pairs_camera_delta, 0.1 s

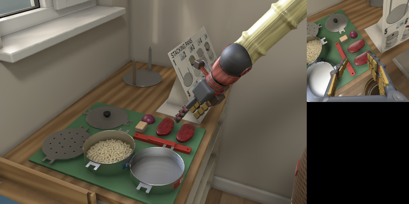R 114 41 927, -36 54 76, 79 -26 55, 68. Base. Camera 626, 2 -86 -51

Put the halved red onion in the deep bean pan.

position x=-6 y=+9 z=+2 rotation rx=+2.7 ry=+5.1 rz=+3.4 | base forward=+0 left=+0 turn_left=+0.0
